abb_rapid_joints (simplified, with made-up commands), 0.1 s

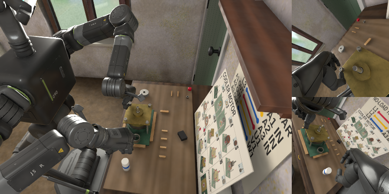R joints 119 71 -109 129 85 -56 27, 394 -215 164, 0 0 -100, 82 58 -1, 9, tips 17 30 106, 18 65 108, 6 43 74, -10 40 66, -21 39 59. L joints 115 4 -114 104 107 -102 167, 357 52 104, -12 3 -99, -22 -98 0, 10, tips 18 -30 106, 17 -65 108, 6 -44 74, -10 -40 66, -21 -39 60. Torso joints 290. Base. Camera 546 -530 744, -13 70 -70, 99 15 -3
T_ROB_R: MoveAbsJ [119.3,71.1,-109.2,129.5,84.9,-55.9,26.6], v10, fine, tool0;
T_ROB_R: g_MoveTo 8.9;
T_ROB_R: Set_thumb [16.9,30.0,106.1];
T_ROB_R: Set_index [17.8,64.6,108.1];
T_ROB_R: Set_middle [6.2,43.3,74.0];
T_ROB_R: Set_ring [-9.7,40.4,65.5];
T_ROB_R: Set_little [-21.5,39.0,59.1];
T_ROB_L: MoveAbsJ [114.7,3.6,-114.1,104.1,106.7,-101.7,166.8], v10, fine, tool0;
T_ROB_L: g_MoveTo 9.6;
T_ROB_L: Set_thumb [17.7,-29.6,106.1];
T_ROB_L: Set_index [17.5,-64.7,107.9];
T_ROB_L: Set_middle [6.3,-43.7,74.2];
T_ROB_L: Set_ring [-10.3,-39.9,65.6];
T_ROB_L: Set_little [-21.1,-39.1,59.7];
Set_torso [289.9];
Set_base [0.0,0.0,0.0];

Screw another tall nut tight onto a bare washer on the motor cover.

T_ROB_R: g_MoveTo 9.1;
T_ROB_R: Set_thumb [17.0,29.9,106.2];
T_ROB_R: Set_index [18.4,65.2,108.1];
T_ROB_R: Set_middle [6.2,43.3,73.6];
T_ROB_R: Set_ring [-9.7,40.4,65.4];
T_ROB_R: Set_little [-21.0,39.0,58.8];
T_ROB_L: MoveAbsJ [114.4,3.4,-114.0,102.9,108.2,-102.2,168.6], v50, fine, tool0;
T_ROB_L: g_MoveTo 9.7;
T_ROB_L: Set_thumb [17.4,-29.4,106.4];
T_ROB_L: Set_index [17.3,-64.5,107.7];
T_ROB_L: Set_middle [6.2,-44.0,73.7];
T_ROB_L: Set_little [-21.2,-39.1,59.5];
Set_base [0.0,-0.1,0.0];
